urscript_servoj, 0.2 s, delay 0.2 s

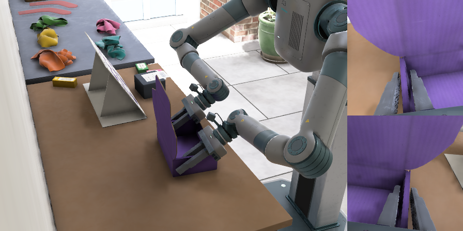R joints 55 26 -104 118 -6 -95 103, 576 -77 38, 82 -4 -57, -5 -100 0, 22. L joints 50 41 -97 121 -10 -79 96, 592 159 38, 82 -4 -57, -4 -100 0, 22. Torso joints 761. Base. Camera 937 1271 959, -24 -82 -52, -96 29 -1
servoj([0.9512, 0.4490, -1.8068, 2.0563, -0.1048, -1.6587, 1.8055]) # right
rq_move(212) # right
servoj([0.8794, 0.7070, -1.6958, 2.1120, -0.1736, -1.3833, 1.6711]) # left
rq_move(211) # left
set_torso([0.761])
set_base([0.000, 0.000, 0.0000])

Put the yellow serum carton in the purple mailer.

servoj([0.9819, 0.4640, -1.7469, 2.1048, 0.0498, -1.6620, 1.7630]) # right
servoj([0.9367, 0.7177, -1.6671, 2.1565, 0.0141, -1.4042, 1.6122]) # left
set_base([0.000, 0.000, -0.0001])
